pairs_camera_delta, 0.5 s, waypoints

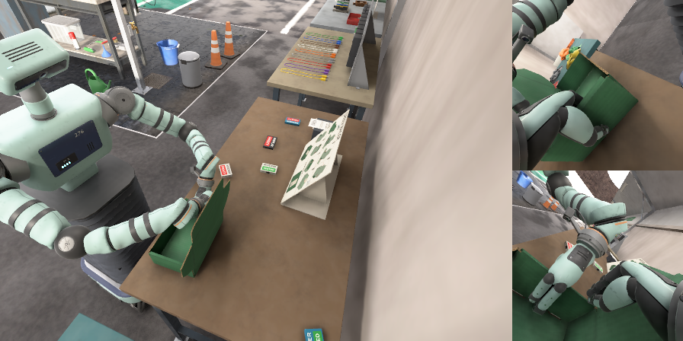R -162 128 968, 16 48 86, 47 -80 36, 0, tips 11 35 103, 18 41 105, 4 43 105. L -214 162 1041, 4 73 68, 30 -66 69, 3, tips 13 -31 102, 17 -47 104, 5 -48 104. Base. Camera 1695, 4 -69 -72

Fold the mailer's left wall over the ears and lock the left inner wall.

R: position x=+1 y=+10 z=+13 rotation rx=-0.2 ry=+0.0 rz=+0.0 thumb thumb_x=+1 thumb_y=+2 thumb_z=-1 index index_x=+0 index_y=-1 index_z=+0 middle middle_x=+0 middle_y=+0 middle_z=+0 | L: position x=+0 y=+1 z=+1 rotation rx=+0.1 ry=+0.0 rz=+0.1 grip=-3 thumb thumb_x=+0 thumb_y=-6 thumb_z=-1 index index_x=+1 index_y=+4 index_z=-1 middle middle_x=-1 middle_y=+1 middle_z=+0 | base forward=+0 left=+0 turn_left=+0.0
